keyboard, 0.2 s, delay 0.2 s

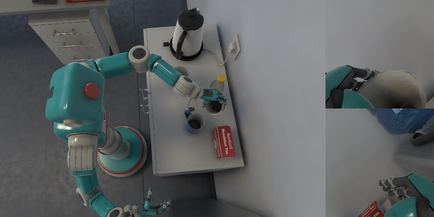R -8 780 -50, 52 -11 85, 86 10 -51, 63, tips 10 -8 81, 14 69 82, 3 70 83, -8 70 80, -19 69 68. L 206 801 283, 42 89 -20, -91 42 -2, 63, tips 10 14 79, 14 -70 82, 3 -71 81, -8 -64 81, -19 -65 69. Camera 1018, 0 95 31, 100 0 0

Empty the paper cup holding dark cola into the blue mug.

L> x4
